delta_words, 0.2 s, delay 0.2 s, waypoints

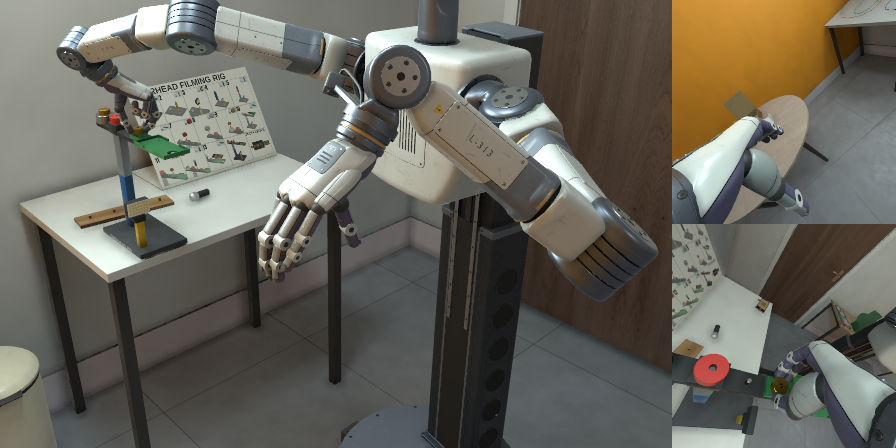R -459 535 1584, 0 100 1, 90 0 43, 18, tips 14 28 124, 24 61 125, 6 61 125, -10 41 57, -22 42 51. L -30 407 747, 0 100 0, 84 0 54, 96, tips 15 12 123, 21 -106 124, 4 -106 125, -13 -107 122, -28 -104 102. Base. Camera 841, 0 45 90, 100 0 0

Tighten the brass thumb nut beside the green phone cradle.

R up 2 cw 1 open 13t500493500i500509499m500509499r500499503l500499501 L right 1 near 1 B500500500
